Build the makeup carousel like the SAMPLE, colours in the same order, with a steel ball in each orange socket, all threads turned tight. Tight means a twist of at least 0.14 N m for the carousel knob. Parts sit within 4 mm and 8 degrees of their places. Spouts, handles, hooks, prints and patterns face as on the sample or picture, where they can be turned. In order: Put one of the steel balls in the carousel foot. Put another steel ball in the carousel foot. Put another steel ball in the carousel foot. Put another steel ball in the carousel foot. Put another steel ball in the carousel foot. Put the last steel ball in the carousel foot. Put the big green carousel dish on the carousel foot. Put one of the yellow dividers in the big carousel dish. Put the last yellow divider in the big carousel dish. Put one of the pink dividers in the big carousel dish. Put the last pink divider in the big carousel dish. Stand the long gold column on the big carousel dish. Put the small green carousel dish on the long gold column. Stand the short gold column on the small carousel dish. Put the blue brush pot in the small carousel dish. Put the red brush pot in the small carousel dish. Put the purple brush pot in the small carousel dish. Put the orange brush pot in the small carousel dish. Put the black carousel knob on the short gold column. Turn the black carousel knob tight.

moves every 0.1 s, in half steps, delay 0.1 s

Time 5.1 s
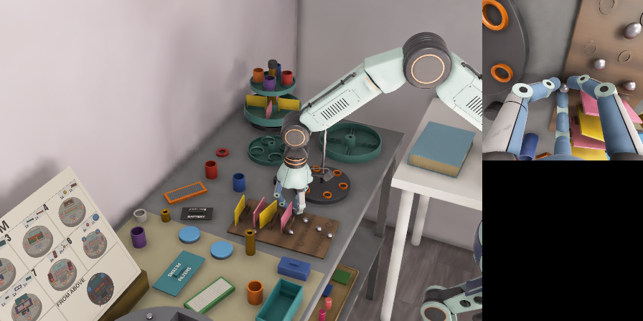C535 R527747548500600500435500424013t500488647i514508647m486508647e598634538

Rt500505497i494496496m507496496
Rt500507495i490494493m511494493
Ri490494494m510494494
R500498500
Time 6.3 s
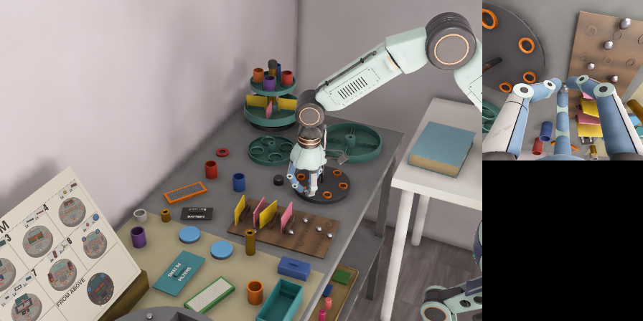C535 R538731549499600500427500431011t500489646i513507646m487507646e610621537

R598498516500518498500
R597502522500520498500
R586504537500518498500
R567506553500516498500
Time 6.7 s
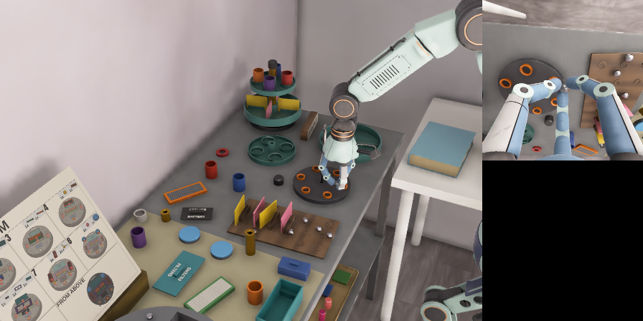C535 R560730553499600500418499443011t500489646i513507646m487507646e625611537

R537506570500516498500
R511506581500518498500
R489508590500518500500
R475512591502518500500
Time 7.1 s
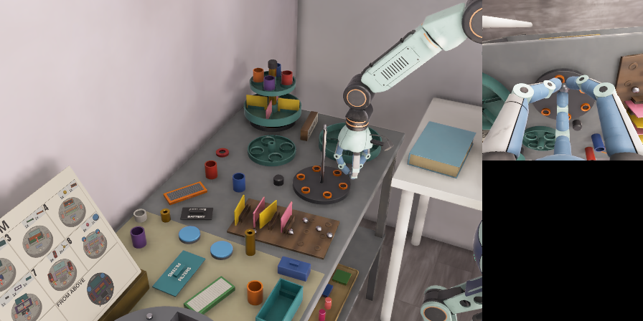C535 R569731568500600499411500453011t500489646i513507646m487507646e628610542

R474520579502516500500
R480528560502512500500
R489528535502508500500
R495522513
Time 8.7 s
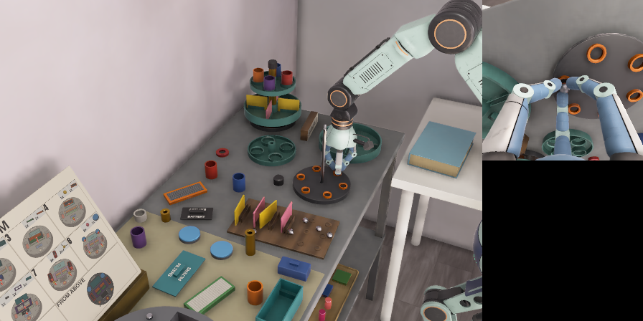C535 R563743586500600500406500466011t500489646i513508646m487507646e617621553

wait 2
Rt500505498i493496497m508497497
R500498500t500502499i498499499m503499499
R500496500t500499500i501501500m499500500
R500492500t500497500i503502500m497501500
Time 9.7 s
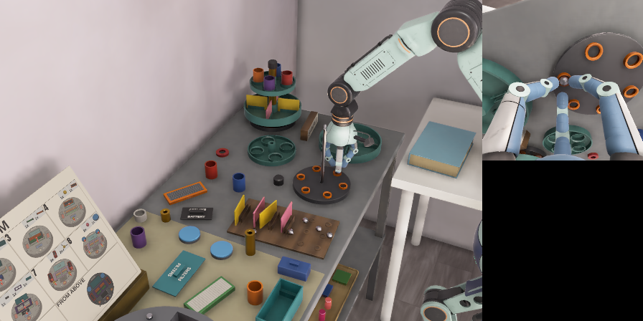C535 R563739586500600500406500466023t500483646i518510646m482510647e619619552

R520460440500516500500
R519480418500518500500
R500494404498520500500
R477500403498520500500
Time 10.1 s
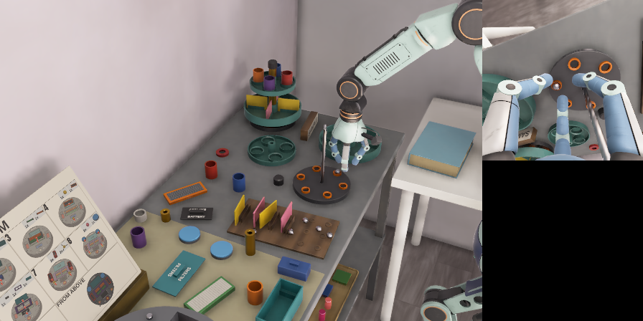C535 R567730574500600501403500477034t500475646i521512646m478512647e626612544

R459500404500520500500
R450500409500522500500
R444502412498522500500
R441504415498520500500
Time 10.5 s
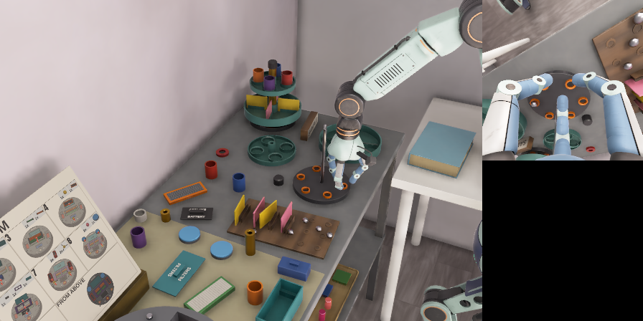C535 R560730553500600501400500493034t500475646i521512646m479512647e624611537

R439510415498520500500
R441518416498520500500
R453530432498518500500
R465538450498516502500
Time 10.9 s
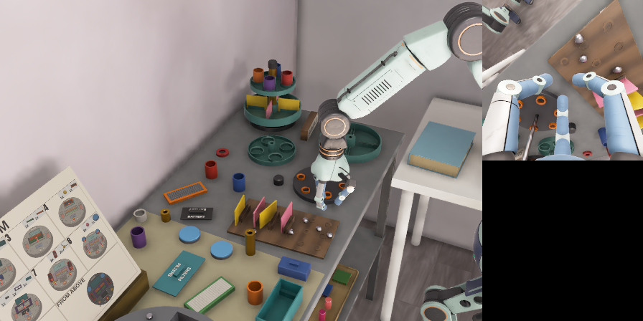C535 R547732534500600501400500509034t500475646i521512646m479512647e615616531

R480536472498510502500
R492526490500504500500
R500514498500502500500
hold
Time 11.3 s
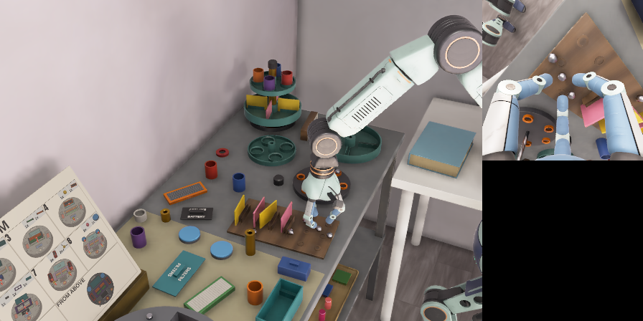C535 R542739526500600500401500517034t500475646i522512646m479512647e609621529

hold
hold
R500510502t500505500i496498500m504497500
R500520502
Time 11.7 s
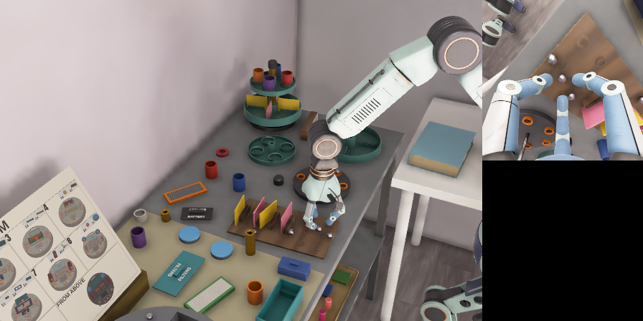C535 R542740526500600500402500517034t500475646i522512646m479512647e609621529

R500526500t500505500i496498500m505497500
R500524500t500505500i496498500m505498500
R500518500t500505500i496498500m505498500
R500510500t500505500i496498500m505497500
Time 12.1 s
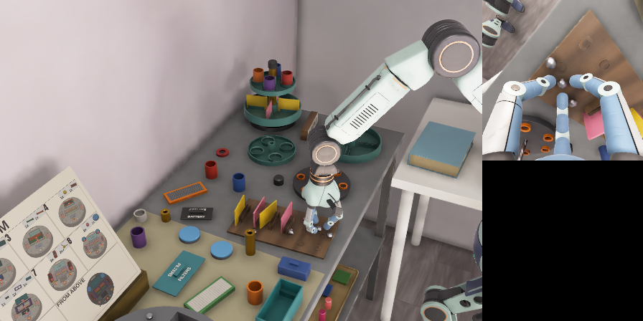C535 R542745526500600500402500517023t500481647i517510647m483509647e606624529

R500504500t500505500i496498500m505497500
Rt500505500i496498500m505497500
Rt500503500i498499500m501500500
Rt500503498i496497497m505497497
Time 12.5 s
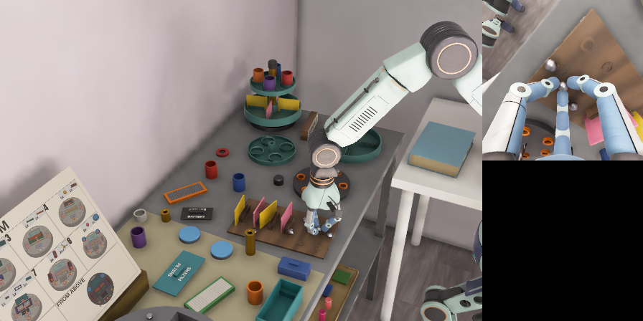C535 R542746526500600500402500517013t500486647i514508647m488507647e606624529

Rt500506496i491495495m509494494
Rt500507496i490494494m511493493
R500498500m510494494
R500484502
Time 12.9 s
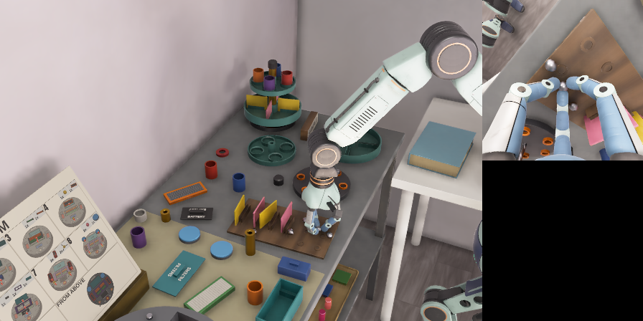C535 R542746526500600500402500517011t500487646i513507646m489506646e606624529

R497468507m509495495
R485450528500498500500
R474438553500496500500
R466440573500494500500
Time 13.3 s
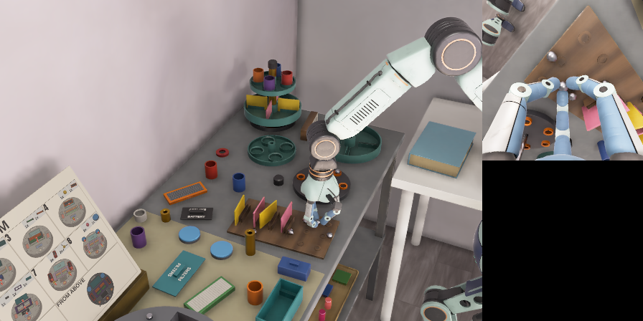C535 R541740529500600500401499517011t500487646i513507646m489506646e608622530

R461450584500494500500
R456458591500494500500
R455462594500494500500
R457462597500496500500
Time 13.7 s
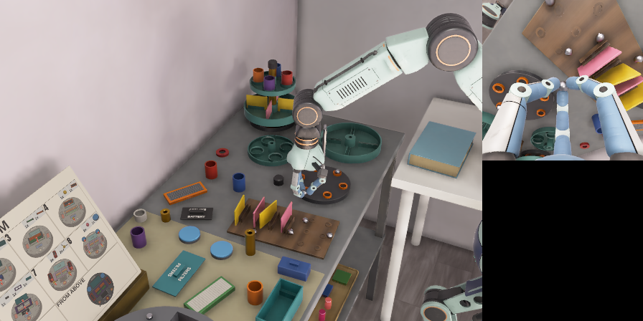C535 R532728546499600500401500512011t500487646i513507646m489506646e608623536

R464464598500496500500
R476460597502494500500
R488458597502494500500
R511456588500494502500
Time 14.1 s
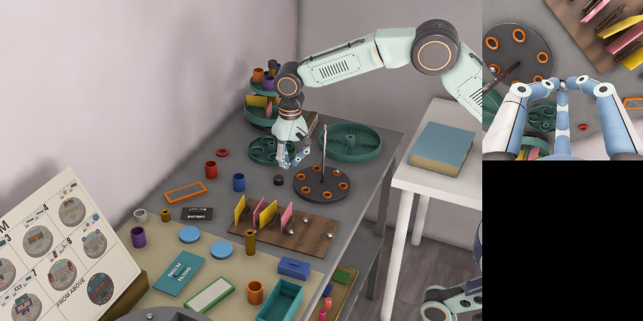C535 R524719568500600499400500508011t500487646i513507646m489506646e604630545

R533460577
R558462561502496500500
R575478543502494500500
R577508533
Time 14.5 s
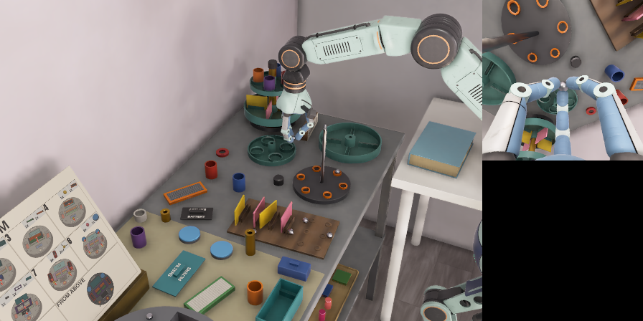C535 R531711585500600500400500505011t500487646i513507646m489506646e608627551

R569540526500496500500
R549574518500496498500
R531594512500496498500
R518592506
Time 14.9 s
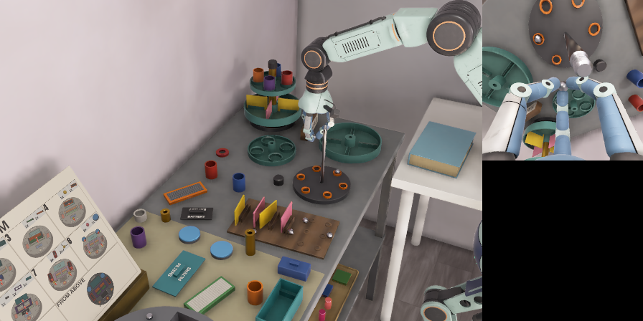C535 R545719591499600500400499501011t500487646i513507646m489506646e615622553

R509580504
R504556501
R502534500
R500516500
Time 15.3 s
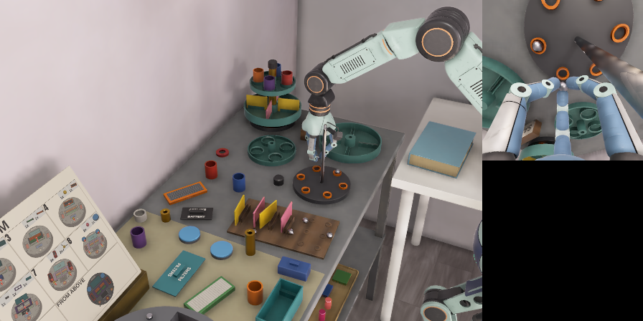C535 R547736592500600499400500500011t500487646i513507646m489506646e611627556

hold
R500500500
hold
hold
R500504500
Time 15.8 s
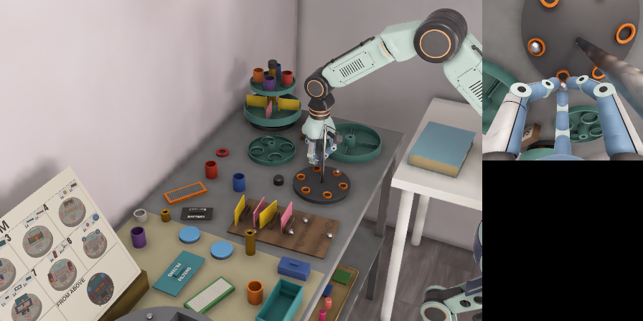C535 R547738592500600500400500500011t500487646i513507646m489506646e610628556

R500512500
R502518500
R502520500502500500500
R500518502
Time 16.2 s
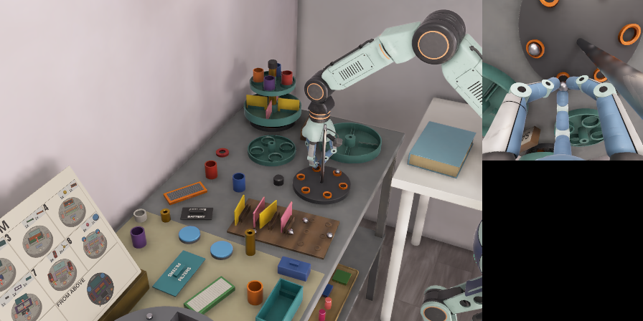C535 R548741592500600500400500500011t500487646i513507646m489506646e610629557

R498512500
hold
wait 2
Rt500504498i495498498m505498498
R500498500t500501500i499500500m501500500
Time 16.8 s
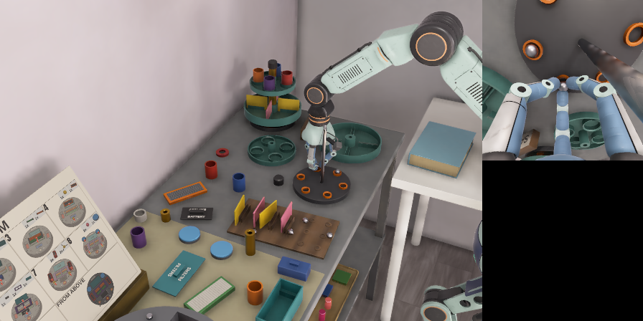C535 R547743592500600500400500500011t500487646i513507646m489506646e609630557

R500496500t500498500i502501500m498501500
R500492500t500496500i504502500m496502500
R500482500t500489499i509505499m490505499
R500468500t500490500i508505500m491505500
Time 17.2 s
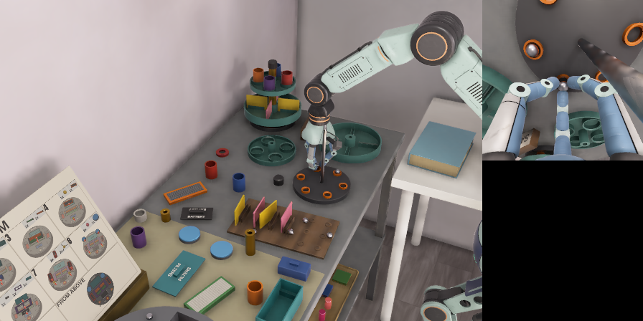C535 R547742592500600500400500500015t500485646i515509646m487508647e609629557

R500440500500502500500i505503500
R500416500500506500500
R500400500500508500500
R500396498500508500500
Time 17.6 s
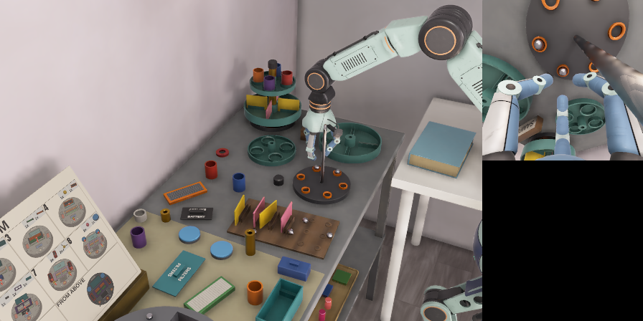C535 R547729592500600501400500502034t500475646i522513646m478512647e613624554

R500396492498506500500
R500400482498506500500
R499408465500508498500
R499416447500508498500
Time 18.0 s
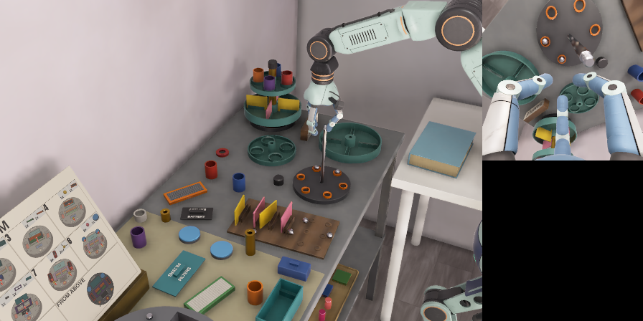C535 R548707590499600500400499507034t500475646i522513646m478512647e620617550

R499436427500508500500
R500458412500508500500
R498482404500508498500
R497502400500506498500
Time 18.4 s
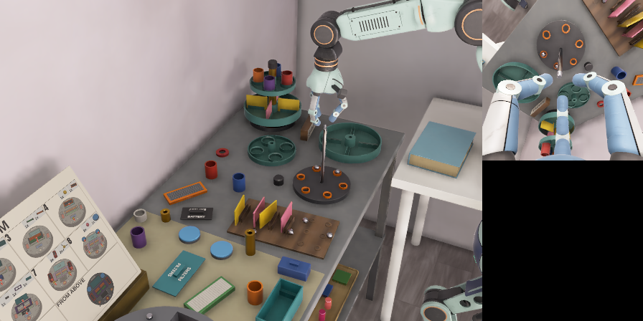C535 R548692575499600501401499514034t500475646i522513646m478512647e626611542

R499518398498506500500
R500528396498508500500
R499534400498508500500
R498544406498508500500
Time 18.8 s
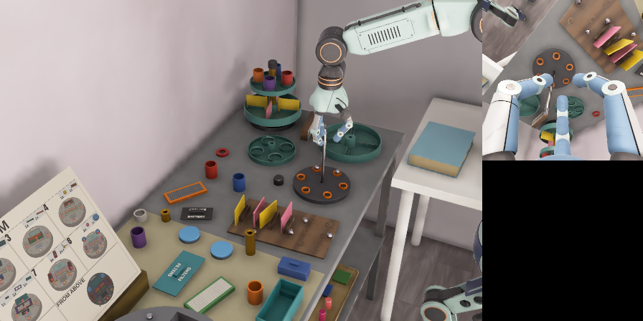C535 R548695553500600501402500519034t500475646i522513646m478512647e630608535

R499556410498508500500
R500566416500508500500
R499574427500508500500
R499582439498508500500
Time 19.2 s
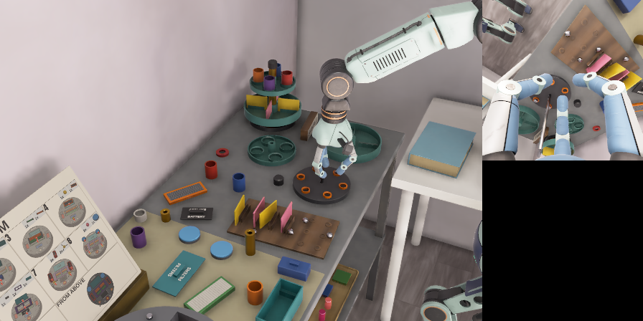C535 R548707533500600501403500526034t500475646i522513646m478512647e627609530

R501592455498506500500
R501594465498506500500
R499586478498508500500
R501578487
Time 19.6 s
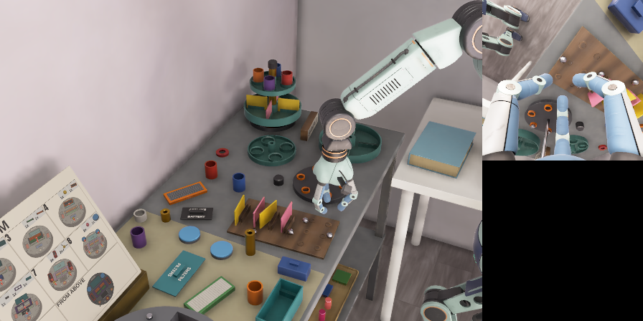C535 R548727522500600500405500531034t500475646i522513646m478512647e619613527

R501554496500504502500
R500532498
R500514500
hold
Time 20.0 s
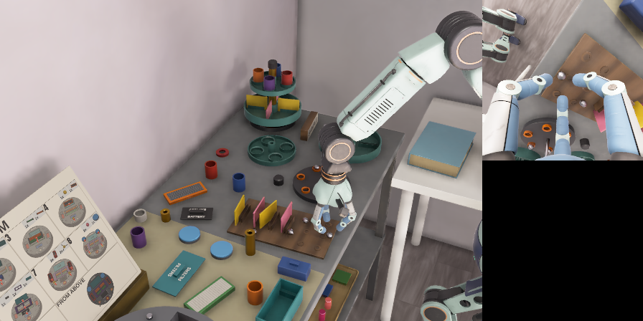C535 R548739520500600500406499534034t500475646i522513646m478512647e612618526

hold
hold
R500510500t500505500i496498500m505498500
R500522500
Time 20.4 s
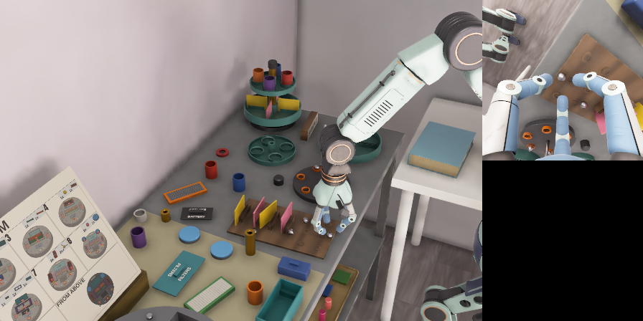C535 R548740520499600500406499534034t500475646i522513646m478512647e612618526

R500528500m505497500
R500526500t500505500i496498500m505497500
R500518500i496498500m505497500
R500508500t500505500i496498500m505497500
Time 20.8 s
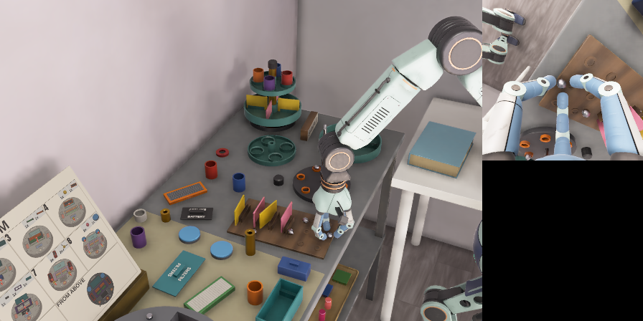C535 R548745520500600500406499534022t500481646i517510646m484509647e609621526

R500504500t500505500i496498500m505497500
Rt500505500i496498500m505497499
R500500500t500505500i496497500m505497499
Rt500502499i498498499m504498498
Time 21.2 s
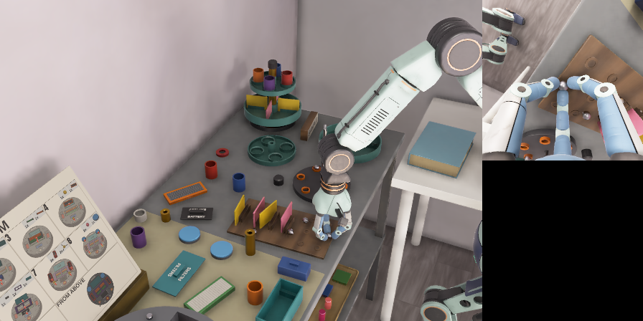C535 R548746520499600500406499534013t500486647i514508647m489507647e609621526

Rt500505497i493496496m507496496
Rt500507496i490494494m510494494
Rt500507496
Ri491495495
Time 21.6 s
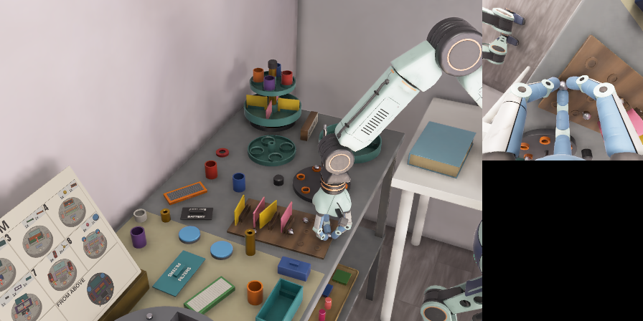C535 R548746520499600500406499534011t500487646i513508646m490506647e609621526

R500498500
R500486500
R498470502500498500500m509495495
R493452516500494500500
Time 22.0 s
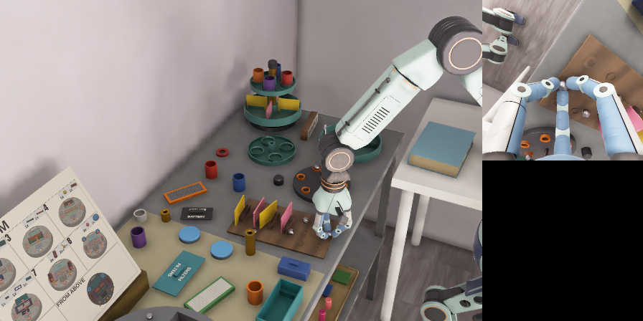C535 R548744520500600500406499534011t500487646i513507646m490506647e609621526

R487438535500492498500
R478446562500490498500
R469460582500486500500
R462478592500486500500
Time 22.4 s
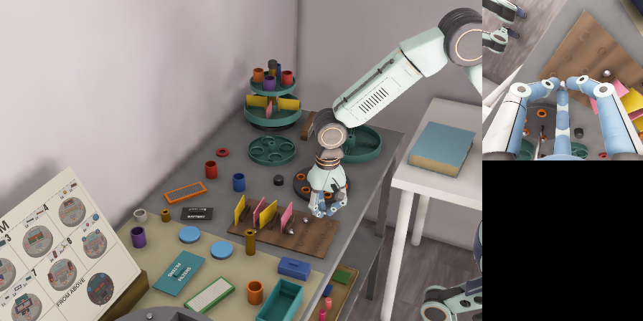C535 R545732530500600500404500527011t500487646i513507646m490506647e614617529

R463490596500486500500
R462498600500486500500
R464502600500486500500
R466504599502486500500
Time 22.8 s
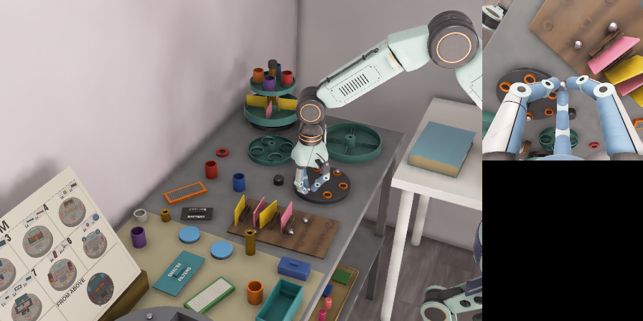C535 R536730551500600499401500516011t500487646i513508646m490506647e610622537

R472504600502486502500
R486504597500488502500
R503504591500488500500
R517516572502488500500
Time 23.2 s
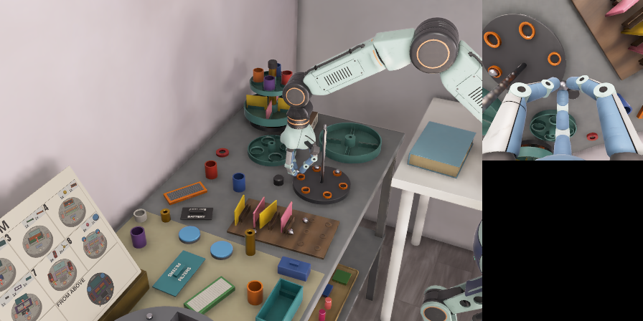C535 R531731573500600499400500506011t500487646i513508646m490506647e604629547

R525528550502490502500
R518528525
R508524509502498500500
R502514502
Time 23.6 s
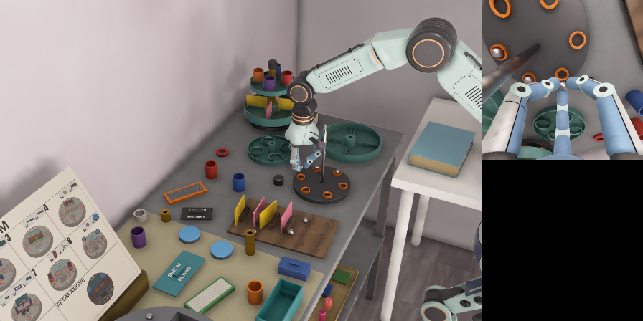C535 R535736582500600500400500500011t500487646i513508646m490506647e605631552

hold
hold
R500506500
R500512500
R500520500
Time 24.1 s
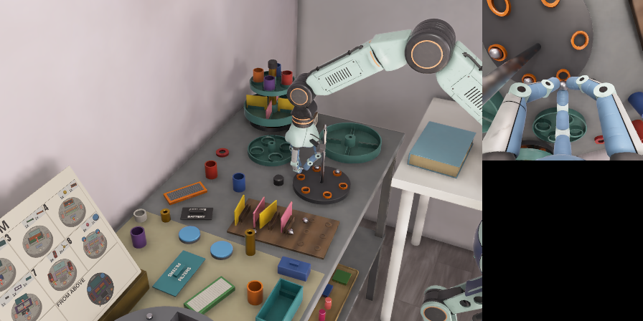C535 R535738582500600500400500500011t500487646i513508646m490506647e604632552

R500522500
R500518500
R500512500
hold
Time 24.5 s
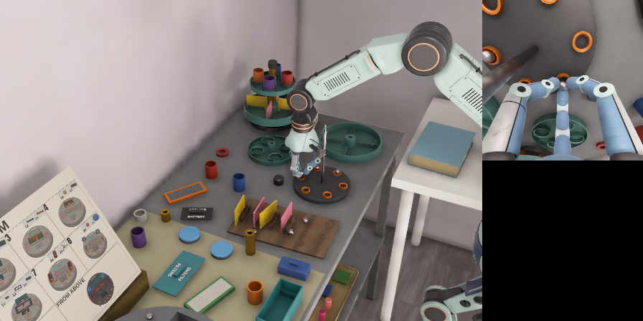C535 R535742583500600500400500500011t500487646i513508646m490506647e603634553

hold
R500500500
hold
Rt500505498i493496497m506496497
R500498500t500502499i498499499m502499499
Rt500499500i501501500m499501500
R500496500t500497500i503502500m497502500
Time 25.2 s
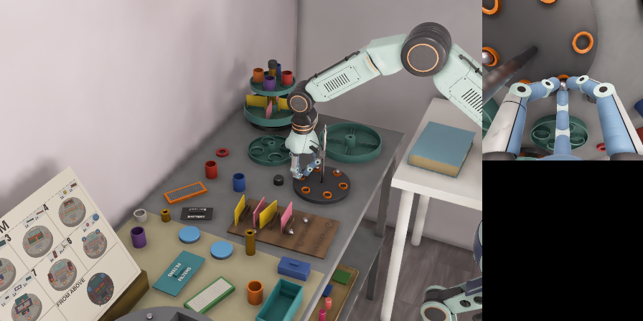C535 R535743582500600500400500500011t500487646i513508646m489506647e602634553

R500494500t500495500i504502500m496502500
R500482500t500489500i509505500m489506500
R498470500t500491500i506503500m491505500
R493452495498504500500
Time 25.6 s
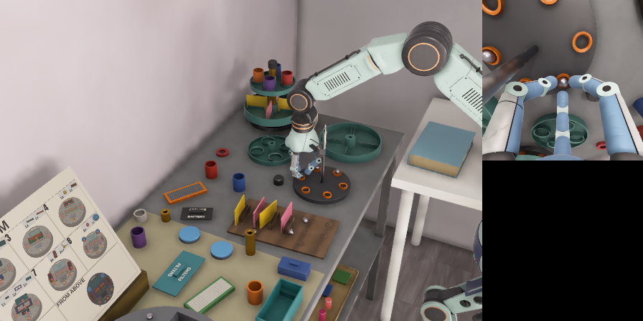C535 R535741582500600500400500500022t500481646i517510647m485509647e603634553

R484444485498508500500
R472460467500512500500
R468484447500512500500
R478496425500514500500
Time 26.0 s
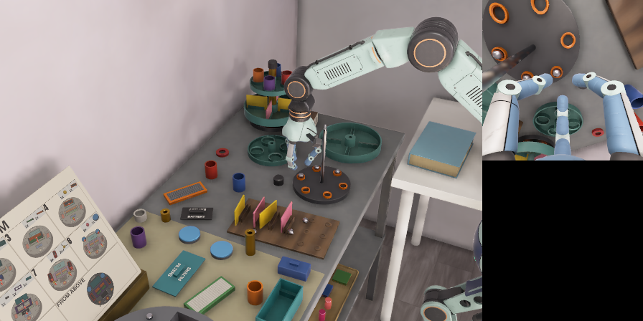C535 R532731579500600500400500506034t500475646i521512646m478513647e604631550

R494498407500518500500
R509498398500518500500
R515500397500516500500
R515508397500518500500
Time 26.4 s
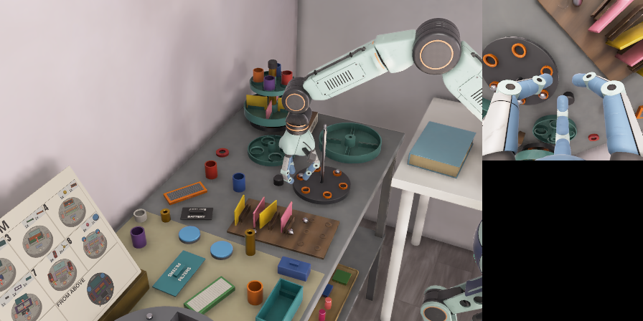C535 R530730560500600500402500518034t500475646i521512646m478513647e605627542

R514516401498518500500
R511528420498514500500
R509538445500512500500
R505536468500508500500
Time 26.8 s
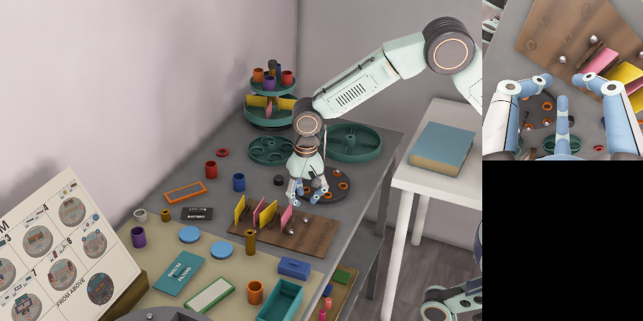C535 R533734539500600500405500530034t500475646i521512646m478513647e606624534

R501526485498504500500
R500514498
hold
hold
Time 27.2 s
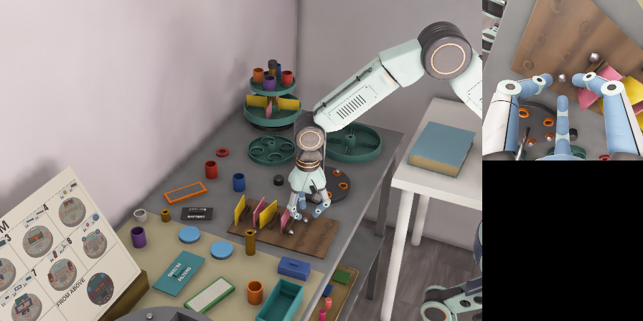C535 R534740534500600500406500534034t500475646i521512646m478513647e604626532

hold
R500510500t500504500i496498500m505497500
R502520500
R502526500t500504500i496498500m505497500
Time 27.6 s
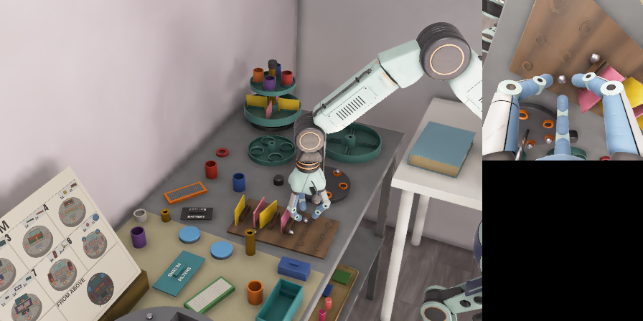C535 R534741534500600500406500534030t500477646i520511647m480511647e604626532

R500526500t500504500i496497500m505497500
R500518500t500504500i496497500m505497500
R500510502t500504500i496497500m505497500
Rt500504500i495498500m505497499
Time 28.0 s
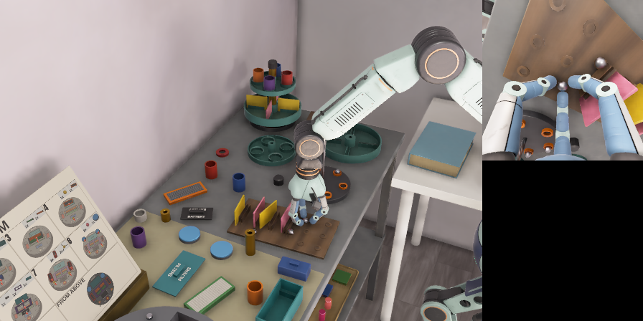C535 R534746534500600500406500534019t500482646i515508647m486508647e602628532

Rt500504500i495498500m505497499
Rt500504500i495498500m505497500
Rt500501499i497498498m503499498
Rt500504497i493496495m507496495
